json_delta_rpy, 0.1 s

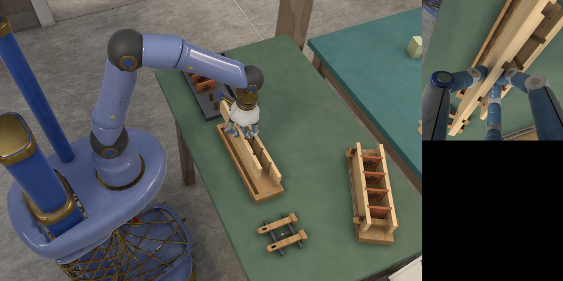R 419 -176 150, 0 7 -100, 97 -24 -2, 6, tips 0 -15 146, 5 7 142, -6 7 142. Base. Camera -102 -747 1153, 34 48 -81, 81 -59 -1

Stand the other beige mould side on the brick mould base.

{"arm": {"position": {"x": -1.8, "y": -1.9, "z": -10.2}, "grip": 0.08}}
